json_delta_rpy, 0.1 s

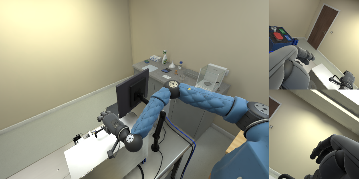R 656 -256 1425, 58 -39 -71, 51 -51 69, 38, tips 17 20 124, 26 74 125, 6 74 125, -15 74 121. L 405 101 1642, 23 -84 -49, -96 -29 6, 96, tips 17 13 122, 29 -106 124, 6 -107 125, -18 -107 121. Camera 418 115 1932, 14 -80 -59, -99 -13 -5

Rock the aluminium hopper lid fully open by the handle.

{"right": {"position": {"x": 1.9, "y": -1.5, "z": -8.0}, "grip": 0.30, "thumb": {"thumb_x": 0.0, "thumb_y": 1.0, "thumb_z": 0.0}, "index": {"index_x": 0.0, "index_y": -1.0, "index_z": 0.0}, "middle": {"middle_x": 0.0, "middle_y": -2.0, "middle_z": 0.0}, "ring": {"ring_x": 0.0, "ring_y": -1.0, "ring_z": 0.0}}}
